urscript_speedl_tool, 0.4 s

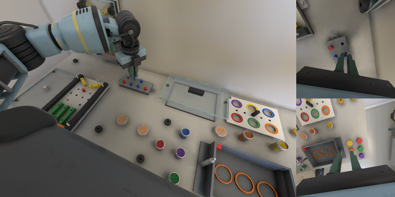R 428 247 -11, 0 100 0, 91 0 -40, 26. L -66 380 418, 0 100 1, 81 0 59, 11. Base. Camera 429, 0 80 60, 100 0 0

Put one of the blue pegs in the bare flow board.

speedl(in_tool([0.000, 0.000, 0.000, 0.00, 0.00, 0.00]), a=5) # right
rq_move(195) # right
speedl(in_tool([0.037, -0.131, -0.122, 0.00, 0.00, 0.00]), a=5) # left
rq_move(239) # left
set_base([0.000, 0.000, 0.000])
